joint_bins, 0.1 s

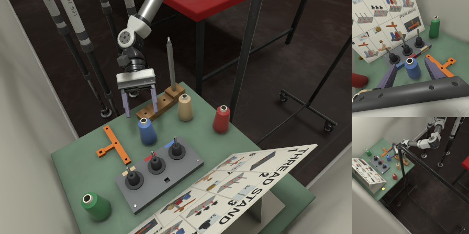R joints -21 105 123 116 -12 -44 70, 763 -306 902, 68 -51 -53, -60 -80 0, 72. Torso joints 674. Base. Camera 1135 -504 1379, -46 41 -79, 72 69 -7

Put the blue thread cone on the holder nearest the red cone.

129 125 129 125 130 128 128 168 128 128 128 128
